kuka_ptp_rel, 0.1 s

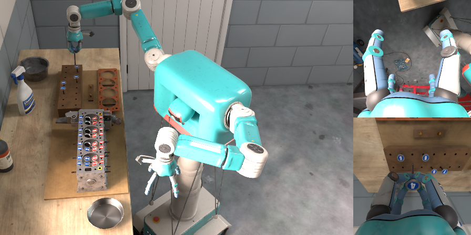R joints 60 127 -79 86 118 -77 -40, 231 -719 245, 6 -2 -100, 98 21 5, 5, tips 0 -8 121, 4 0 121, 0 11 120, -8 0 121. L joints 98 68 -73 96 -71 98 -39, 459 277 311, 0 0 -100, 0 -100 0, 126, tips 0 73 123, 73 0 123, 0 -73 123, -73 0 123. Torso joints 493. Base. Camera 1070 910 1441, -52 -52 -68, -75 66 8

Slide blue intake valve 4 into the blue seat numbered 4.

R: PTP_REL {A1 -0.02, A2 0.42, A3 2.26, A4 5.35, A5 -1.28, A6 1.12, A7 5.64}
R: GRIP(0.0)
R: SET_middle({middle_x 0.0, middle_y 1.0, middle_z 0.2})
